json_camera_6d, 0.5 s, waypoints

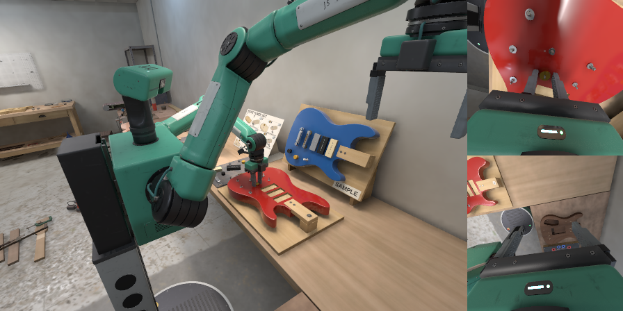R 278 -56 354, 6 91 41, 49 33 -80, 110. L 112 130 1084, 6 91 42, 77 -31 56, 30. Base. Camera 655, -6 -91 -41
{"right": {"position": [0.278, -0.056, 0.354], "rotation": [0.869, -0.252, 0.426, 0.491, 0.334, -0.805], "gripper": 0.110}, "left": {"position": [0.112, 0.130, 1.084], "rotation": [-0.632, -0.289, 0.719, 0.773, -0.306, 0.556], "gripper": 0.030}, "base": [0.000, 0.000, 0.000]}

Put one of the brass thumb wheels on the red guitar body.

{"right": {"position": [0.278, -0.057, 0.354], "rotation": [0.869, -0.253, 0.425, 0.491, 0.333, -0.805], "gripper": 0.110}, "left": {"position": [0.112, 0.130, 1.084], "rotation": [-0.975, 0.145, -0.167, -0.212, -0.394, 0.894], "gripper": 0.030}, "base": [0.000, 0.000, 0.000]}
